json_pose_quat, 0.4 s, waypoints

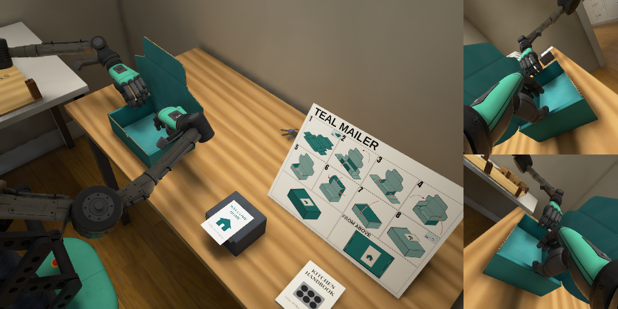R 569 -69 96, -4 40 -91, -8 91 40, 31, tips 15 26 124, 22 72 126, 4 72 125, -13 73 122, -27 76 109. L 546 115 96, 5 -42 -90, -13 90 -43, 31, tips 15 -27 124, 21 -73 125, 4 -73 125, -13 -73 122, -28 -75 109. Base. Camera 277 -841 848, 40 56 -73, 82 -57 0
{"right": {"position": [0.569, -0.069, 0.096], "rotation": [0.013, 0.045, -0.977, -0.206], "gripper": 0.031, "thumb": [0.015, 0.026, 0.124], "index": [0.022, 0.072, 0.126], "middle": [0.004, 0.072, 0.125], "ring": [-0.013, 0.073, 0.122], "little": [-0.027, 0.076, 0.109]}, "left": {"position": [0.546, 0.115, 0.096], "rotation": [0.010, -0.068, 0.973, -0.218], "gripper": 0.031, "thumb": [0.015, -0.027, 0.124], "index": [0.021, -0.073, 0.125], "middle": [0.004, -0.073, 0.125], "ring": [-0.013, -0.073, 0.122], "little": [-0.028, -0.075, 0.109]}, "base": [0.000, 0.000, 0.000]}

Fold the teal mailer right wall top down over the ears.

{"right": {"position": [0.570, -0.074, 0.082], "rotation": [0.017, 0.041, -0.978, -0.205], "gripper": 0.063, "thumb": [0.016, -0.006, 0.123], "index": [0.021, 0.073, 0.125]}, "left": {"position": [0.547, 0.120, 0.080], "rotation": [0.006, -0.070, 0.974, -0.217], "gripper": 0.066, "thumb": [0.016, 0.009, 0.123]}}
